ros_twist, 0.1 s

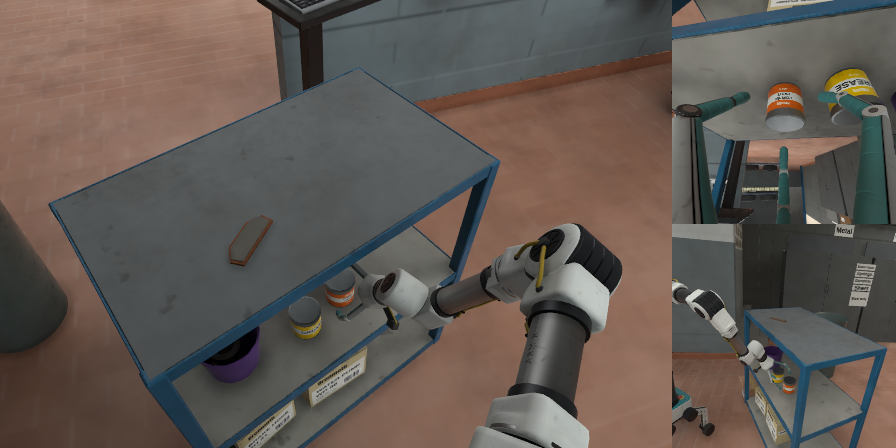R 348 -761 719, 46 -38 -80, 86 41 30, 115, tips 0 -64 200, 55 32 199, -56 32 200. Base. Camera 160 -110 1774, 22 -61 -76, -94 -34 0

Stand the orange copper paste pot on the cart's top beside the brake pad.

twist: {linear: {x: 0.090, y: -0.085, z: -0.065}, angular: {x: 0.08, y: 0.03, z: -0.11}}
gripper: {position: 0.116}
thumb: {thumb_x: 0.000, thumb_y: 0.000, thumb_z: 0.000}
index: {index_x: 0.000, index_y: 0.000, index_z: 0.000}
middle: {middle_x: 0.000, middle_y: 0.000, middle_z: 0.000}
cmd_vel: {linear: {x: 0.000, y: 0.000}, angular: {z: 0.00}}
